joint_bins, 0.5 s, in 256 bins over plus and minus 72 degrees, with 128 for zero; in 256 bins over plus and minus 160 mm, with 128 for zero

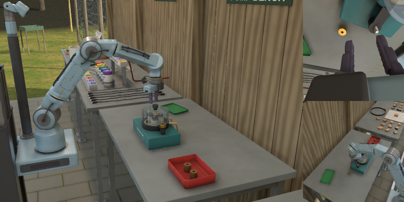R joints 17 31 14 82 -31 80 30, 607 -81 155, 0 -1 -100, -82 -58 1, 36. Torso joints 395. Base. Camera 102 -1548 671, 30 90 -32, 95 -32 -1

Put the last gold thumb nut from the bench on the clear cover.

125 140 145 137 119 108 92 128 128 128 128 128
